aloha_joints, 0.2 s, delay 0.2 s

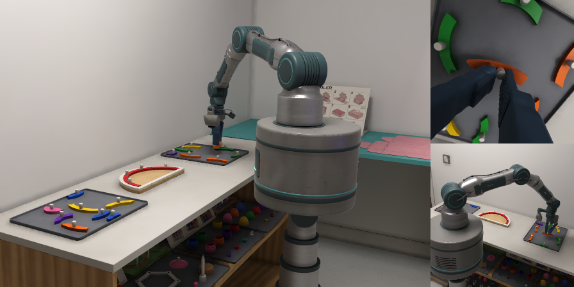R joints 61 71 62 1 46 -49, 374 -609 826, 0 1 -100, 21 98 1, 10. Torso joints 289. Base. Camera 133 1584 1332, 11 -97 -23, -99 -12 2
[1.059, 1.247, 1.084, 0.009, 0.809, -0.851, 0.11, 0.289, 0.000, 0.000, 0.000]

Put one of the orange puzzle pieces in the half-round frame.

[1.057, 1.239, 1.091, 0.009, 0.812, -0.858, 0.09, 0.289, 0.000, 0.000, 0.000]
